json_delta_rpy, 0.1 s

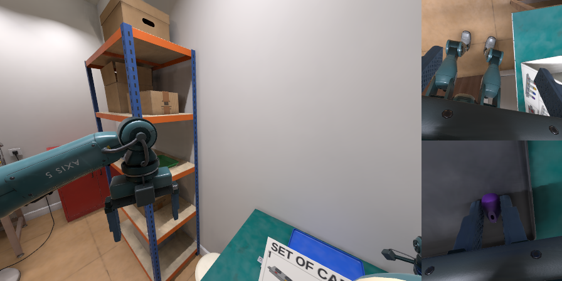R 53 -775 21, -16 -6 -98, 33 -94 0, 21. L 415 -43 372, 0 0 -100, 0 -100 0, 110. Base. Camera 112 -44 632, 86 -45 -24, -47 -88 0

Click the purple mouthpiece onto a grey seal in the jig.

{"right": {"position": {"x": 2.1, "y": 6.4, "z": 14.0}, "grip": 0.00}}
